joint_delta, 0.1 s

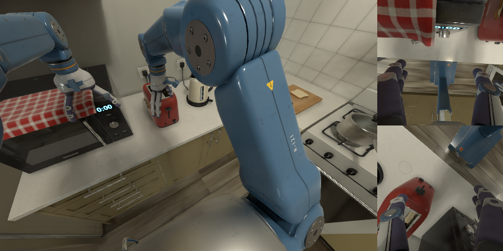R joints 148 -9 78 7 -70 -128, 598 -162 257, -1 -2 -100, -65 76 -1, 126, tips 0 -75 146, 12 74 147, -12 74 147. L joints 144 -15 59 12 -83 99, 620 91 310, 0 0 -100, 1 -100 0, 126, tips 0 75 145, 12 -74 147, -12 -74 147. Torso joints 775. Camera 149 -37 624, 57 -32 -75, -48 -88 1

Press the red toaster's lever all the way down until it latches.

R471487511519545460500t500500500i500500500m500500500 L500500500500500500500
